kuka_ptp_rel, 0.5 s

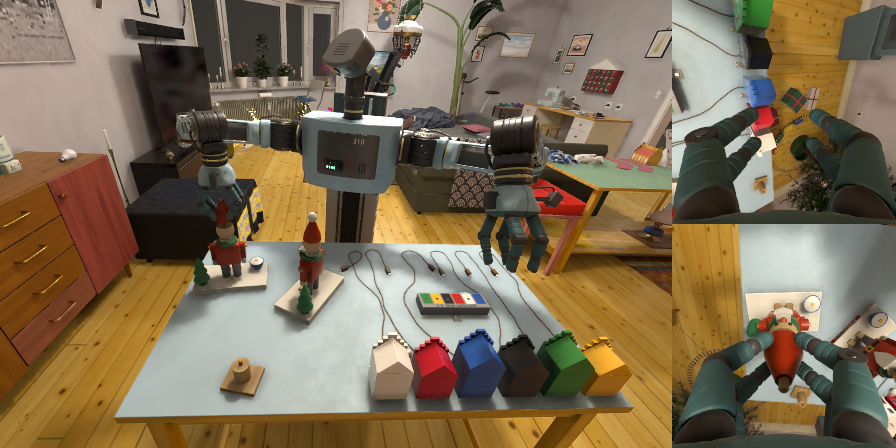R joints 99 66 -83 114 99 -102 -62, 423 -269 232, 0 0 -100, -37 93 0, 20, tips 19 -18 129, 19 18 130, -19 19 130, -19 -19 130. L joints 96 68 -73 99 -104 92 43, 552 383 302, 45 12 -88, 85 23 47, 52, tips 18 34 131, 19 -34 131, -19 -34 131, -19 34 131. Torso joints 632. Base. Camera 1047 161 607, -85 -17 -49, -22 97 5

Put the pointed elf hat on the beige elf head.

R: PTP_REL {A1 -1.87, A2 0.48, A3 -0.86, A4 0.78, A5 -1.68, A6 2.05, A7 -0.08}
R: GRIP(4.1)
R: SET_thumb({thumb_x 0.0, thumb_y 6.2, thumb_z -5.0})
R: SET_index({index_x 0.0, index_y -5.8, index_z -7.1})
R: SET_middle({middle_x 0.0, middle_y -5.8, middle_z -8.1})
R: SET_ring({ring_x 0.0, ring_y 6.5, ring_z -7.1})
L: PTP_REL {A1 0.00, A2 -0.10, A3 -0.02, A4 -0.10, A5 -0.03, A6 0.01, A7 0.00}
L: GRIP(52.6)
